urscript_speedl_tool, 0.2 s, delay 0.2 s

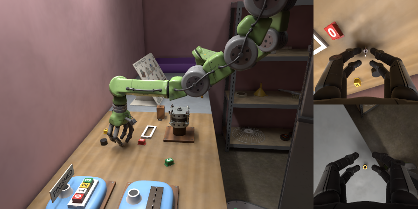R 305 495 1515, 21 94 27, 79 0 -62, 30, tips 18 -23 146, 18 23 146, -18 23 146, -18 -23 146. L -177 530 916, -7 99 7, -68 0 -74, 20, tips 18 18 147, 18 -18 147, -18 -18 147, -18 18 147. Base. Camera 563, -1 37 93, 100 4 0

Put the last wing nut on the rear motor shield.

speedl(in_tool([0.000, 0.000, 0.000, 0.00, 0.00, 0.00]), a=5) # right
rq_move(194) # right
set_thumb([0.000, 0.000, 0.000]) # right
set_index([0.000, 0.000, 0.000]) # right
set_middle([0.000, 0.000, 0.000]) # right
set_ring([0.000, 0.000, 0.000]) # right
speedl(in_tool([0.000, 0.000, 0.000, 0.00, 0.00, 0.00]), a=5) # left
rq_move(215) # left
set_thumb([0.000, 0.000, 0.000]) # left
set_index([0.000, 0.000, 0.000]) # left
set_middle([0.000, 0.000, 0.000]) # left
set_ring([0.000, 0.000, 0.000]) # left
set_base([0.000, 0.000, 0.00])
